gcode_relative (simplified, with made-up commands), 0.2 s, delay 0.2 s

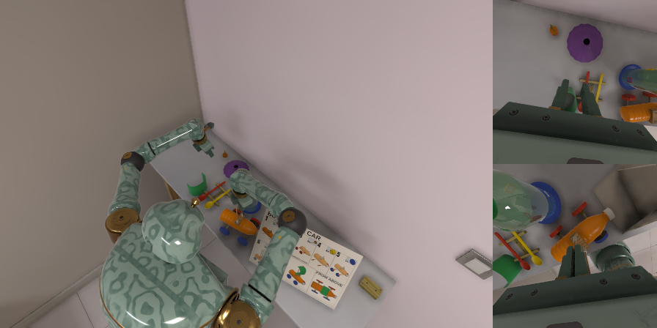R 459 49 176, 0 0 -100, -41 -91 0, 3. L 600 351 224, 28 -7 -96, -26 -96 0, 24. Base. Camera -45 -337 1230, 53 37 -76, 58 -82 0

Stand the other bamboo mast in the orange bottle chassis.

T1 G91 G1 X0.5 Y0.2 Z9.1 A0.0 B0.0 C0.0 S0.0
